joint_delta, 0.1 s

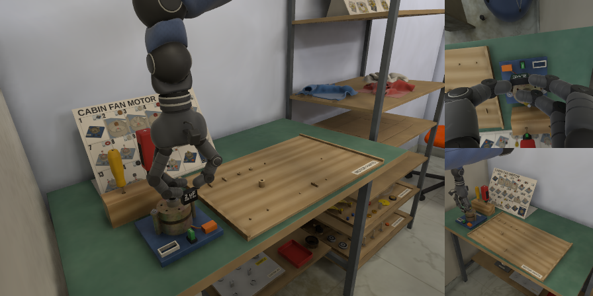R joints 93 14 -111 104 -70 -2 98, 661 62 142, -1 0 -100, 15 99 0, 17, tips 0 -24 160, 15 26 161, -15 5 158. Torso joints 894. Base. Camera 193 267 445, 78 -50 -39, -56 -82 -7

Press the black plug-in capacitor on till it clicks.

R480456500462506491508485t500504497i500492496m500500500 T497 B500500500
